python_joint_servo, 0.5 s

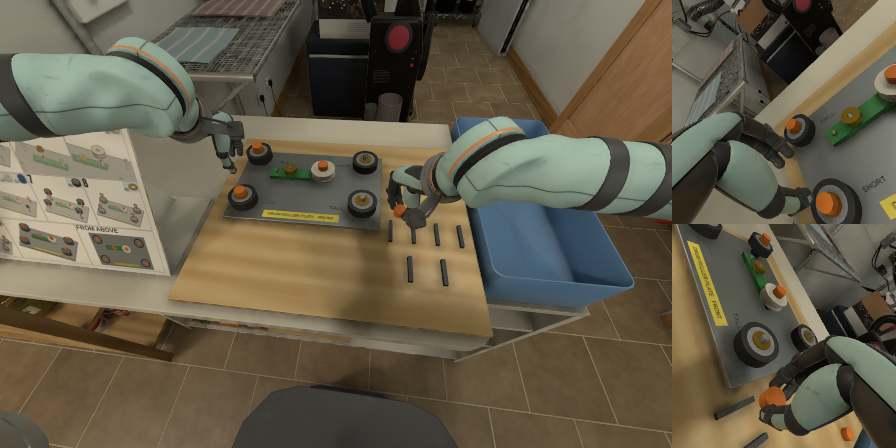R joints 90 58 -68 124 82 -83 86, 487 -57 85, 0 0 -100, 87 50 0, 15, tips 12 24 105, 18 51 106, 3 51 104. L joints 106 85 -85 124 91 -85 104, 529 249 138, 0 1 -100, -98 -18 -1, 33, tips 13 -17 104, 18 -62 105, 3 -62 106. Torso joints 164. Base. Head 7 42. Camera 195 11 446, 56 9 -82, 12 -99 -3
right.servo_j([1.565, 1.005, -1.191, 2.167, 1.434, -1.453, 1.494])
right.gripper.move(0.015)
right.move_thumb(0.012, 0.024, 0.105)
right.move_index(0.018, 0.051, 0.106)
right.move_middle(0.003, 0.051, 0.104)
left.servo_j([1.851, 1.476, -1.486, 2.160, 1.588, -1.481, 1.817])
left.gripper.move(0.033)
left.move_thumb(0.013, -0.017, 0.104)
left.move_index(0.018, -0.062, 0.105)
left.move_middle(0.003, -0.062, 0.106)
torso.move(0.164)
base.move(0.000, 0.000, 0.000)
head.move(0.127, 0.730)

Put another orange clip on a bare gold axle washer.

right.servo_j([1.680, 0.783, -1.206, 1.927, 1.481, -1.494, 1.491])
right.gripper.move(0.000)
right.move_thumb(0.015, 0.036, 0.102)
right.move_index(0.017, 0.041, 0.103)
right.move_middle(0.003, 0.048, 0.104)
left.servo_j([1.852, 1.476, -1.485, 2.162, 1.589, -1.482, 1.818])
left.move_index(0.019, -0.062, 0.105)
